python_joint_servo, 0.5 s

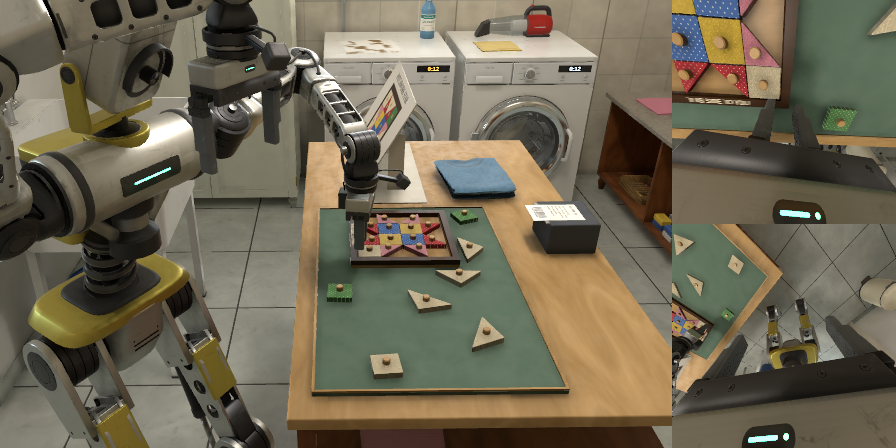R joints 150 14 -108 82 -33 99 -117, 340 -33 438, 0 0 -100, 0 -100 0, 110. L joints 53 104 -70 133 -95 73 -124, 256 392 74, 0 1 -100, 42 -91 -1, 25. Torso joints 398. Base. Camera 876 -600 743, -50 72 -48, 83 56 -1
right.servo_j([2.624, 0.252, -1.893, 1.433, -0.577, 1.734, -2.048])
right.gripper.move(0.110)
left.servo_j([0.924, 1.813, -1.215, 2.317, -1.655, 1.275, -2.165])
left.gripper.move(0.025)
torso.move(0.398)
base.move(0.000, 0.000, 0.000)

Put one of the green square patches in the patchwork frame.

left.servo_j([0.919, 1.434, -1.134, 2.412, -1.781, 1.496, -1.593])
